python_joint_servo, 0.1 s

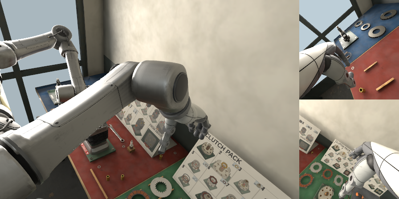R joints 47 126 -29 118 113 -61 24, 474 -511 1374, 0 0 -100, 100 0 0, 104, tips 9 -10 133, 25 112 135, 7 113 135, -11 113 131. L joints 85 45 -106 125 -105 99 4, 389 227 969, 1 2 -100, -9 -100 -2, 10, tips 17 -31 122, 18 -68 123, 7 -47 79, -11 -43 70. Torso joints 822. Base. Camera 155 -748 1757, 53 62 -58, 80 -59 11
right.servo_j([0.825, 2.195, -0.501, 2.065, 1.971, -1.061, 0.422])
right.gripper.move(0.104)
right.move_thumb(0.009, -0.010, 0.133)
right.move_index(0.025, 0.112, 0.135)
right.move_middle(0.007, 0.113, 0.135)
right.move_ring(-0.011, 0.113, 0.131)
left.servo_j([1.486, 0.793, -1.847, 2.181, -1.827, 1.726, 0.075])
left.gripper.move(0.010)
left.move_thumb(0.017, -0.031, 0.122)
left.move_index(0.018, -0.068, 0.123)
left.move_middle(0.007, -0.047, 0.079)
left.move_ring(-0.011, -0.043, 0.070)
torso.move(0.822)
base.move(0.000, 0.000, 0.000)

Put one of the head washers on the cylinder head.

right.servo_j([0.824, 2.198, -0.507, 2.069, 1.970, -1.054, 0.422])
left.servo_j([1.383, 0.881, -1.850, 2.096, -1.767, 1.685, 0.197])
left.gripper.move(0.013)
left.move_thumb(0.016, -0.030, 0.122)
left.move_index(0.018, -0.071, 0.124)
left.move_middle(0.007, -0.047, 0.081)
left.move_ring(-0.011, -0.043, 0.072)
torso.move(0.824)
